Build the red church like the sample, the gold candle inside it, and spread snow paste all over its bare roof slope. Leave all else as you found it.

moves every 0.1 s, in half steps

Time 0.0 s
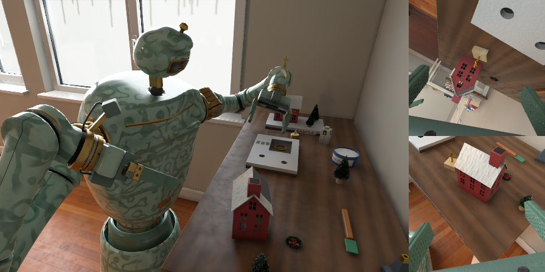C525 R480572359576556534556473422110e407604322 L555586460468562428595525479110e541593550

hold
R498496501e491492500 L498496501
R498486501e474474502 L498486501e503496496
R497474504e461456507 L496474502499500498500e503486496
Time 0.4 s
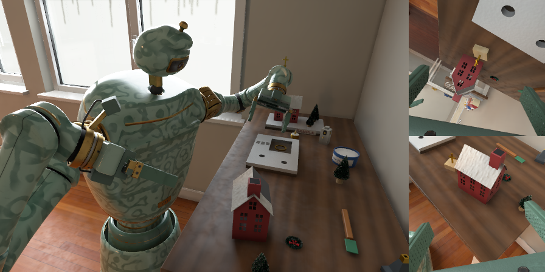C525 R480570359576556534555473421110e405602322 L555584460468562428595524479110e541593550

R496462505499500498500e456442511 L497462504e502472499
R496452505e460434510 L497454504e503460501
R498446501e466428509 L498448501e506456499
R500448500e471432508 L498448501e503452501
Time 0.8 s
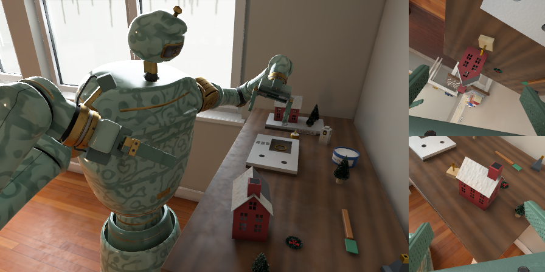C525 R480560359576556534555472422110e397588324 L555574461468562428595524479110e542585549

R498454501e476440510 L498454501e499452503
R498456501e479446511 L498458501e497454504
R500452500e480440510 L500452500e499450503
R500452500e480440510 L500452500e498448505
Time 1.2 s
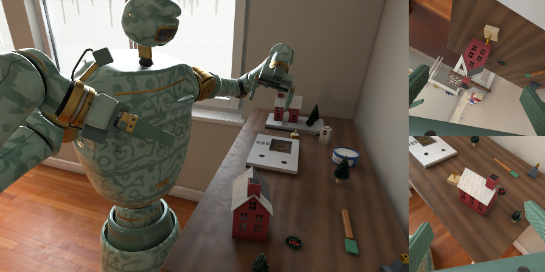C525 R480552359576556534555472422110e392575326 L554566461468562428595524479110e542575550

R498458501e480446510 L500458500e497450506
R500458500e484448508 L500460500e497454504
R500460500e487450509 L500460500e497454504
R500458500e487448509 L500458500e496452505
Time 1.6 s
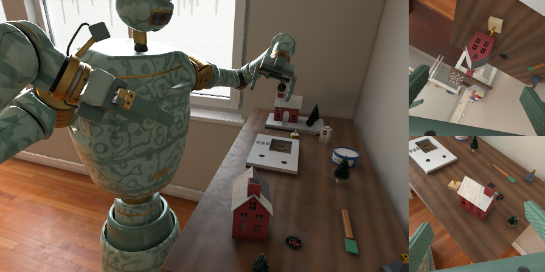C525 R480543359576556534555472421110e389564328 L554557461468562428595524479110e541565551

R500456500e487446509 L500456500e496448505
R500454500e488442508 L500454500e497446504
R501456502e488446508 L501456502e497448504
R500454500e490444507 L500454500e497448504
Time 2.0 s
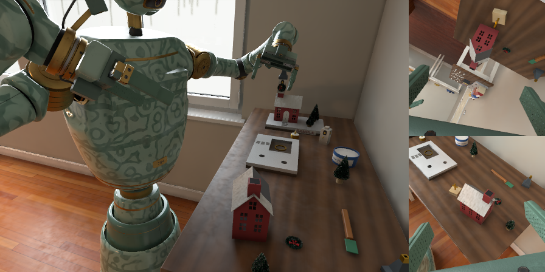C525 R480532359576556534555472421110e387553330 L555546461468562428595524479110e541554552

R500456500e490446507 L500456500e497450504
R500460500e490448507 L500460500e497454504
R502468499500500500500e487452509 L502468499e496460502
R502480499e486462507 L502480499e496472502
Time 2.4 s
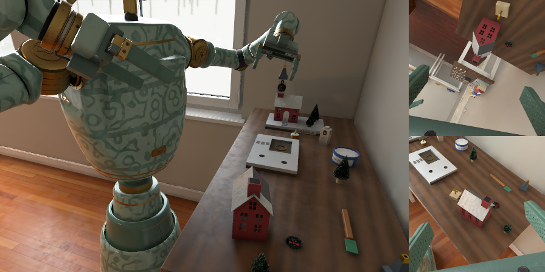C525 R480525359576556534555472421110e384542331 L555539460468562428595524479110e540544552

Re491478505 L500494500501500502500e499488498
R500500500501500502500 L500500500
hold
hold
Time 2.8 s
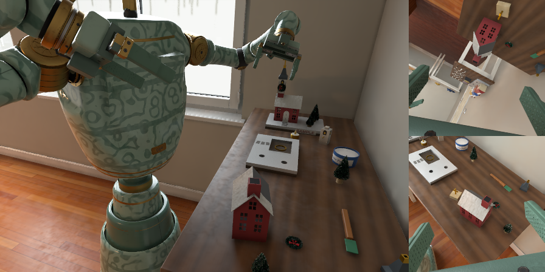C525 R480525359575556534555473421110e383539332 L555539460468562428594525479110e540542552

hold
L499492523501502497500
L501488549503504496500
L502484578503508496500
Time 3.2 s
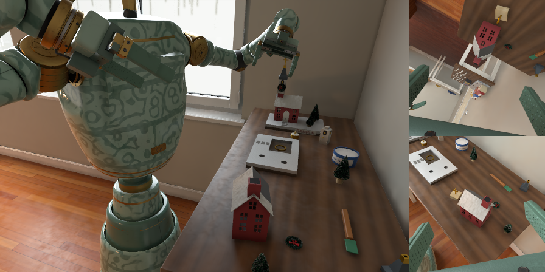C525 R480525359575556534555473421110e383539332 L555537467468563430595523477110e539544553

L502480598503512494500
L500476608503512494500
L499476611505512493500
L490480611505514493500
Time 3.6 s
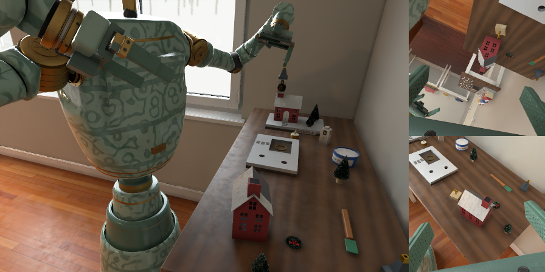C525 R480525359576556534555473421110e383539332 L556533489466566434594519470110e534547556

L479482608507516492500
L465486593507516492500e450468542
L453490579506518490500e438464546
L438498573505520488500e421460548
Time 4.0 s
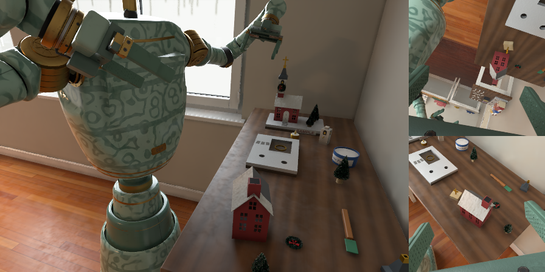C525 R480525359576556534555473421110e383539332 L548531508463571440591514461110e524543564

L423504569506522486500e398452551
Re500498500 L414522560506524486500e382456546
L415546549505520488500e379478531
Re504502500 L430570530504516491500e397516515
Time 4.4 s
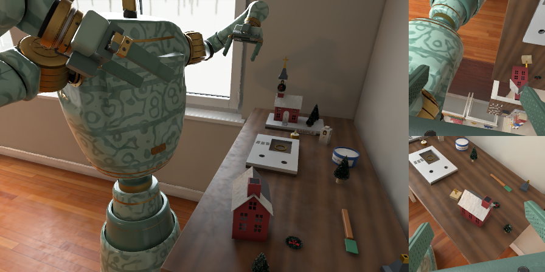C525 R480525359576556534555473421110e383539332 L534536518463576447586507450110e501536573

L446592512e419542499
R500498500e496496502 L461602498501506497500e435554493
L467608492501504497500e441554486
L470604491501504497500e442550483
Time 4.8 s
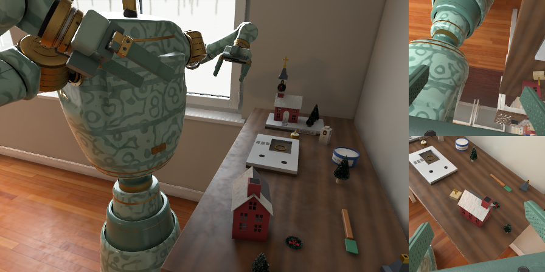C525 R480525359575556534555473421110e383539332 L524560519462578450583505445110e486547572

L470604491501504497500e442546480
L470606491
L472606490501502497500
L472604490503504496500
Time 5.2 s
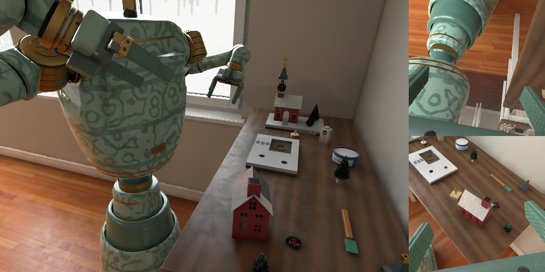C525 R480525359575556534555473421110e383539332 L518582517462578451582504443110e474555567

L470604491503504496500e453528475
L470606491501504497500e454532472
L472604490501502497500e460530471
L472604490503502496500e463526472
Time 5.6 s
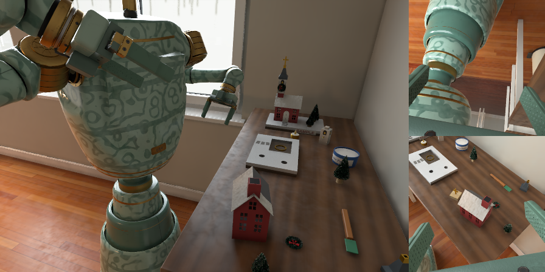C525 R480525359575556534555473421110e383539332 L512605514462579452581504441110e464561562

L472604490503504496500e465528471
L470604491501504497500e471528470
L472604490501504497500e474530468
L472606490e483524475
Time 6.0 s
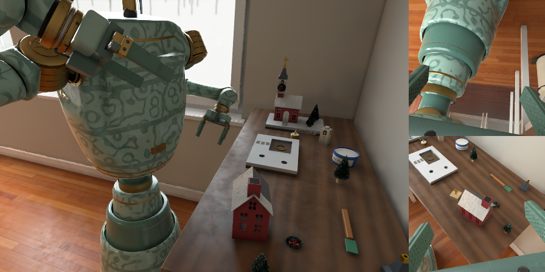C525 R480525359575556534555473421110e383539332 L506627512462580454579502439110e458568555

L472604490503502496500e491518482
L470606491503504496500e499514489
L470606491500504496500e506516490
L471604492500504496500e510520488
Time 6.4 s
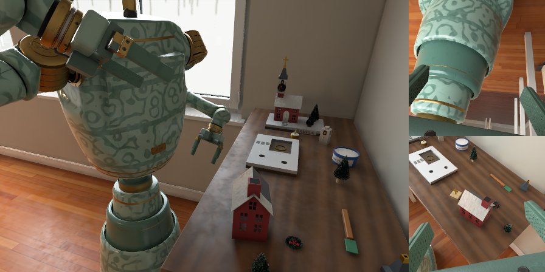C525 R480525359576556534555473421110e383539332 L500650510462581454578501437110e458571553

L473604491e518522491
L473600491503502496500e526522493
L476592492503502496500e524524490
L479574495501502497500e520524487
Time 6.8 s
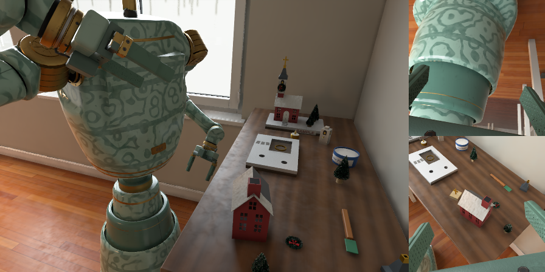C525 R480525359575556534555473421110e383539332 L494670508463582456577500436110e463576550

L487550496e516516492
L493528499502502499500e510508497
L497516499
L497510499
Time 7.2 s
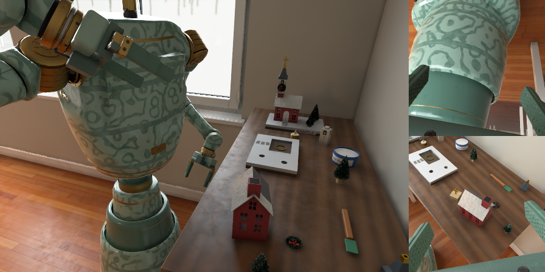C525 R480525359576556534555473421110e383539332 L493676507463582456576500435110e466579549

hold
hold
hold
B500501502
B498506511
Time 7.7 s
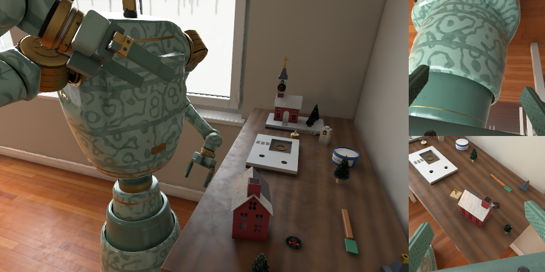C525 R480525359575556534556473421110e383539332 L493676507463582456576500435110e465580549

B495514524
B492522538
B489529550
B487534560
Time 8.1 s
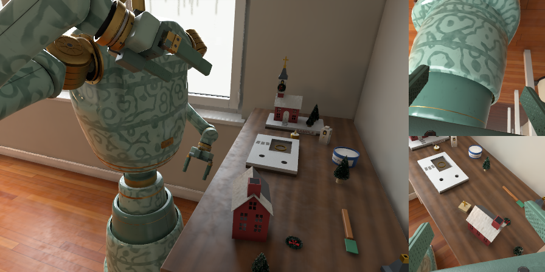C525 R496525375571556543565473429110e399539335 L490676524468582452583500445110e460580559

B485539569
B483542574
B482544578
B482544579
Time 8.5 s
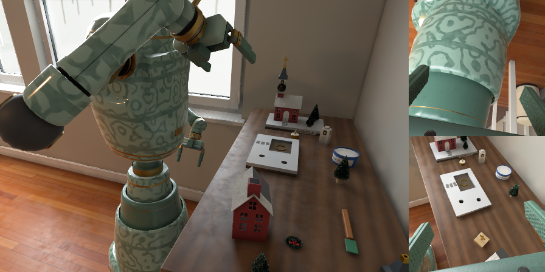C525 R518525408560556557579473445110e432539348 L481676552479582447593500464110e444580580

B482543578
B483541573
B485538566
B488532557
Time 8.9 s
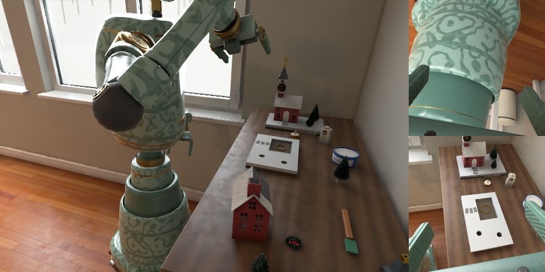C525 R532525443547556568588473462110e461539367 L466676576491582443599500484110e423580596

B491526546
B493519533
B496512520
hold
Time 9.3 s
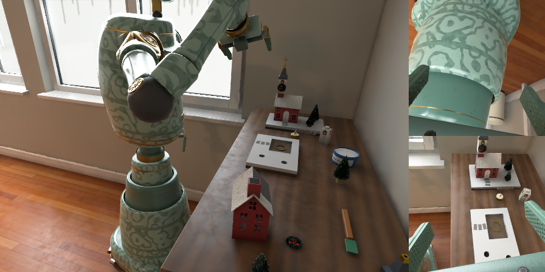C525 R536524459541556572591473469110e474539379 L459677585496582443600500492110e412580602

hold
hold
hold
hold
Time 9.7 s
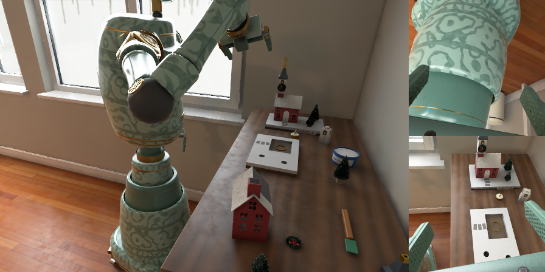C525 R536525458541556572591473469110e474539379 L459676585496582443600500492110e412580602

hold
hold
R498500474499508503500
R497500450498516505500
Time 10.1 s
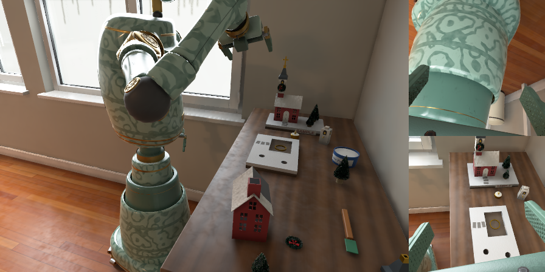C525 R536525456542557571591473468110e472539378 L459676585495582443600500492110e412580602

R494500436498520505500
R494502436498520505500
R495502439497520506500e449486493
R495500430495522507500e480530501
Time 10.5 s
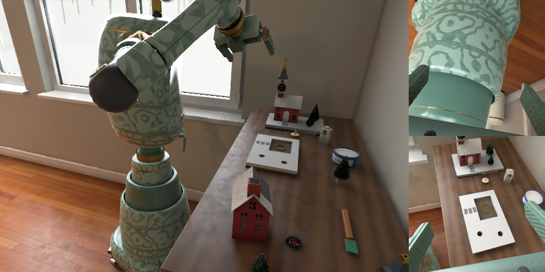C525 R535525441550560562586477454110e458532375 L459676585496582443600500492110e412580602

R496502405496530509500e492558506
R492504385497536511490
R488504378498538513500
R488502378498538513486
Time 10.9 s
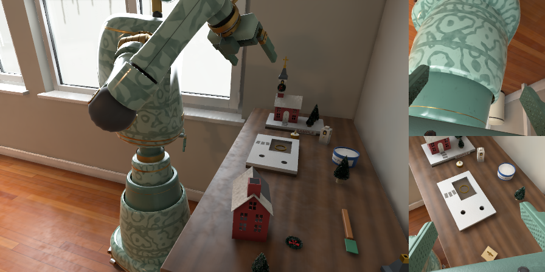C525 R533525421558564550576481437100e455543376 L459676585496582443600500492110e412580602

R489502379500538513500
R490504381500538513486
R487508380500540513500
R488516385500540513485
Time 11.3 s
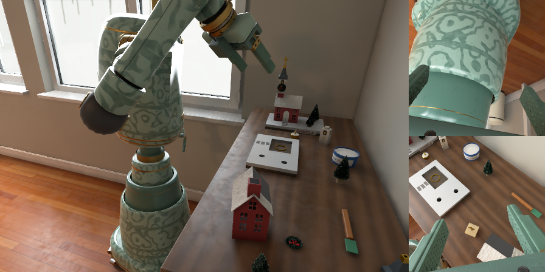C525 R530526394564570532555488417059e450545377 L459676585496582443600500492110e412580602

R488528391500540513500
R490542399500536513500
R490560406501530511500
R491576417502524508500
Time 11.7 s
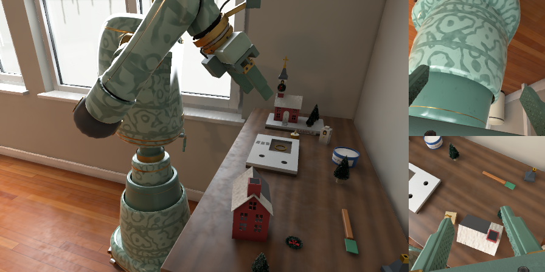C525 R528534376564574519538492408057e446548378 L459676585496582443600500492110e412580602

R492592428501520506500
R494600440501518506500e485558523
R495606446503516505500
R495606451503516505500
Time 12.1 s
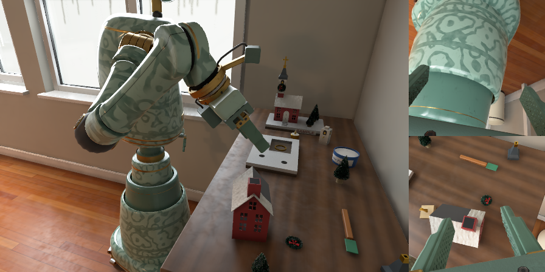C525 R526556361563577512525495403057e443558382 L459676585495582443600500492110e412580602

R493606452503516505500
R493606452503516505500
R494606454502516504500e499544528
R496604453500516504500e505542527
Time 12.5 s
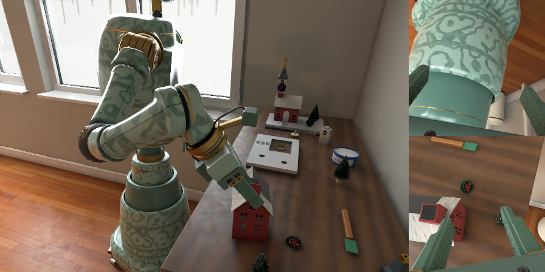C525 R525579351561579507514498401057e441568388 L459676585496582443600500492110e412580602

R496602453501516506500e500528518
R495598455503514505500e499518512
R494584463502512504500
R496564471501510502500
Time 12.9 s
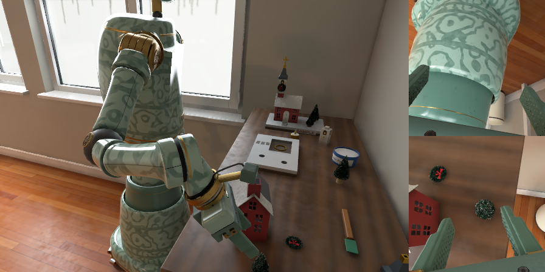C525 R523598342559581502504500400057e441572391 L459676585496582443600500492110e412580602

R498538483
R500518491498504501500
hold
hold
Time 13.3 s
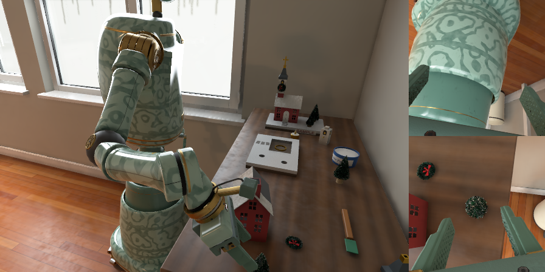C525 R523602340559581500502499400057e442574392 L459676585496582443600500492110e412580602

hold
hold
R513516502
R527532504500500500495
R533542503498500501500
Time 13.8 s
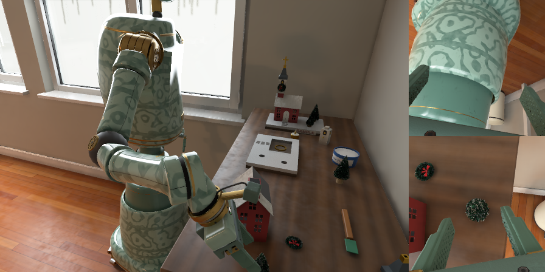C525 R526605340559581500502499400052e444575392 L459676585496582443600500492110e412580602

R529542503498500501494
R522538502
R515530503
R508516503
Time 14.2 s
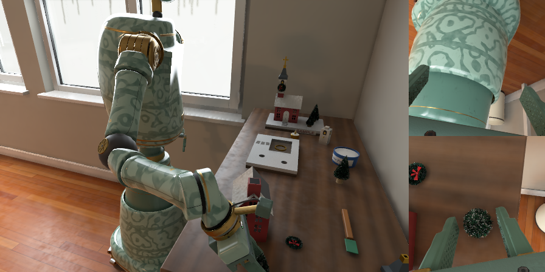C525 R531613341558581500502498400046e449577393 L459676585496582443600500492110e412580602

hold
hold
hold
hold
R500500500500500500497
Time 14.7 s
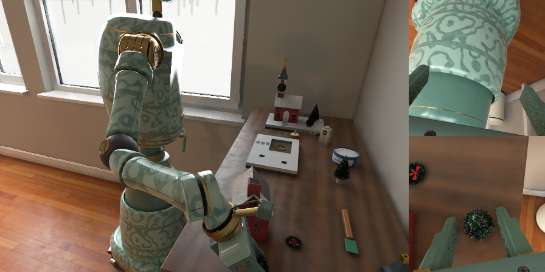C525 R531614341558581500502498400045e449577393 L459676585495582443600500492110e412580602

hold
R500500500500500500497
hold
R500498500500500500497
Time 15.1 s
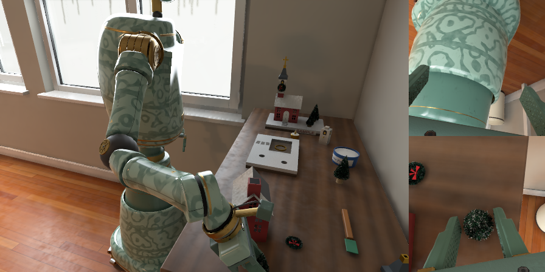C525 R531614341558581500502498400037e449577393 L459676585496582443600500492110e412580602

hold
R500498500500500500497
hold
R500500500500500500497
hold
R500500500500500500497
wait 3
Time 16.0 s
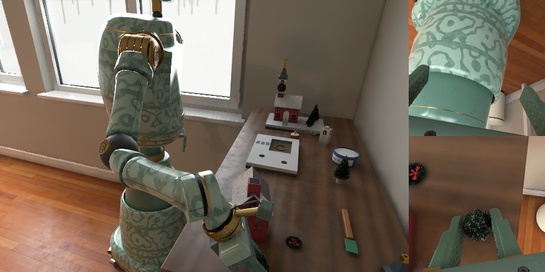C525 R531614341558581500502498400032e449577393 L459676585496582443600500492110e412580602

R500474500
R505446502500498500500
R521420510500494500500
R536408517500490500500
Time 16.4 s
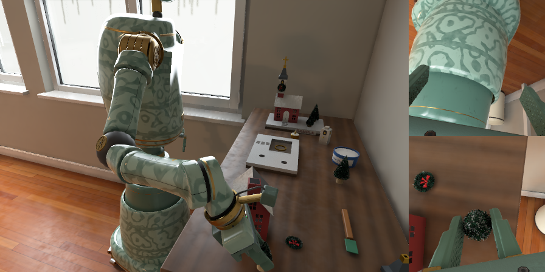C525 R533604341558581501504498400032e449573390 L459676585496582443600500492110e412580602

R550402526500486500500
R554410539500482500500e534456474
R548430563500478500500e528474485
R539448588500476500500e518490495
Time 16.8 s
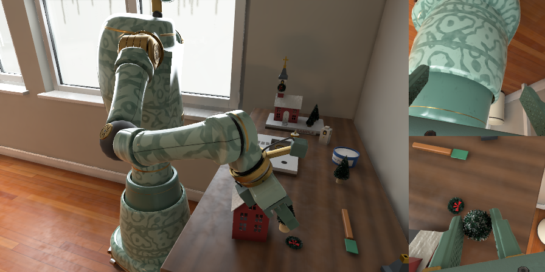C525 R542588348558582506513498401032e455564385 L459676585495582443600500492110e412580602

R528474605500476500500
R521490613501476497500
R515500616502476499500
R513500617502476499500e506522512
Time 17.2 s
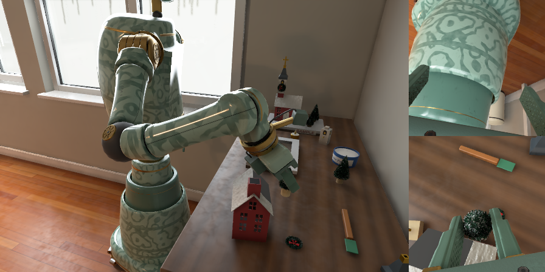C525 R548583369556581515530497405032e455566386 L459676585495582443600500492110e412580602

R514500619502474499500e512522514
R514502619502474499500e516520514
R513502617502476499500e521516514
R510504619502476499500e523518515
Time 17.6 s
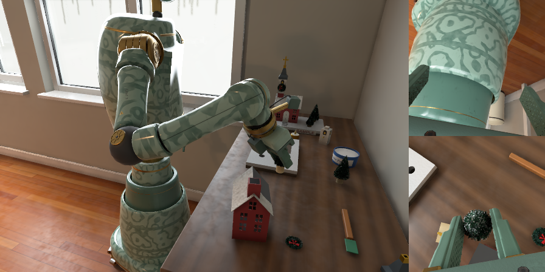C525 R552583397552582526548498412032e458570388 L459676585495582443600500492110e412580602

R506510616502476499500e524520517
R502516616502476499500e523524522
R496524615502478499500e518530527
R490530611502482499500e513532529
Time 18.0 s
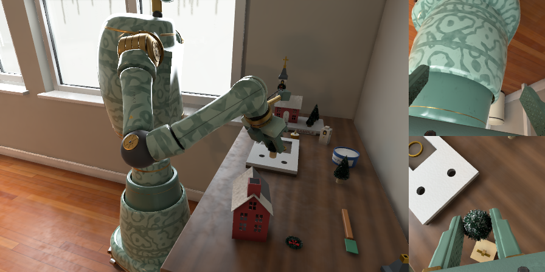C525 R553587420547582534561498421032e463574392 L459676585495582443600500492110e412580602

R485540609502484499500e506538533
R480542605500488500500e500530527
R477546595500488500500e496522518
R477542582502490499500
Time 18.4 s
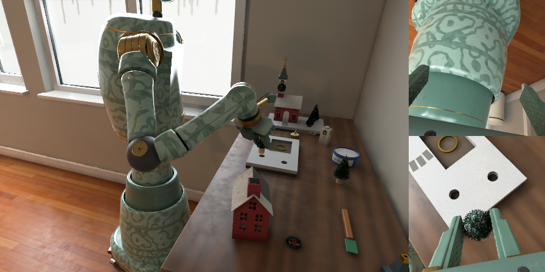C525 R549596442543582538569498428032e464580398 L459676585496582443600500492110e412580602

R481534559502492499500
R488520538
R493510517
hold
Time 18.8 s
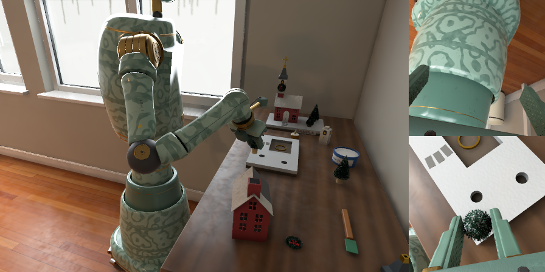C525 R546601451542581541572498430032e463583401 L459676585496582443600500492110e412580602

hold
hold
hold
R508502507505498497500
R517506516512498492500
